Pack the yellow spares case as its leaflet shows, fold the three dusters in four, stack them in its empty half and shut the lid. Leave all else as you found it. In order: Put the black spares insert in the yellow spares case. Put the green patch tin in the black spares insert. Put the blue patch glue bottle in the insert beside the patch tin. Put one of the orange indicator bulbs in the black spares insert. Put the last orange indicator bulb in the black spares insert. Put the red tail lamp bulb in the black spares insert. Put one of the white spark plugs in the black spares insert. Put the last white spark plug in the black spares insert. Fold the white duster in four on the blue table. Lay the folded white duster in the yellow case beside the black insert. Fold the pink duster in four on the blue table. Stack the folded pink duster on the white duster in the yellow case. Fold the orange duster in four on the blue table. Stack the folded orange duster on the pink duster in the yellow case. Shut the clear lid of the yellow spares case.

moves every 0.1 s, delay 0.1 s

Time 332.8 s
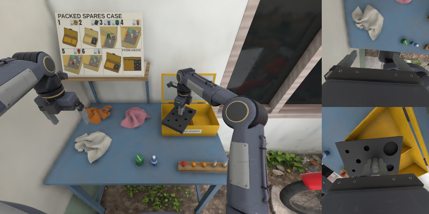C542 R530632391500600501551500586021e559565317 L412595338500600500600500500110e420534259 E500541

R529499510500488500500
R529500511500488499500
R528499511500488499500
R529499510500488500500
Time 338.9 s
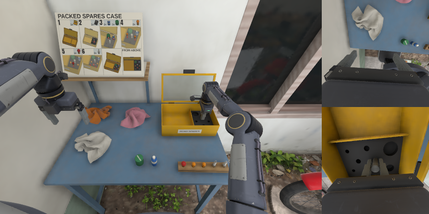C542 R565659405500600500500500600021e571589327 L412595338500600500600500500110e419534259 E500541

R500505499500500499500
R500503499
hold
hold
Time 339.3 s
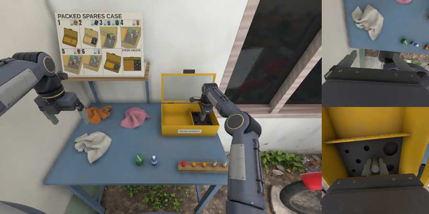C542 R566660405501600500500500600021e570590327 L412595338500600500600500500110e419534259 E500541

R499501499501500500519
hold
hold
hold
R500500499500500500500
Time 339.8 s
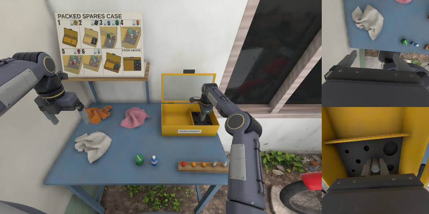C542 R565661405501600501500499600038e571590327 L412595338500600500600500500110e419534259 E500541

hold
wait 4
R501498499
hold
hold
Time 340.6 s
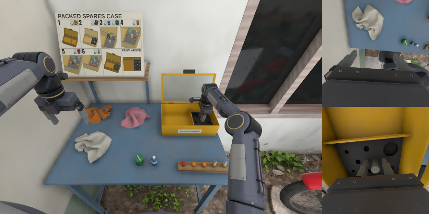C542 R566660405501600501500499600040e571590327 L412595338500600500600500500110e419534259 E500541

hold
R500496499
R500491499
R500485499
R500482499
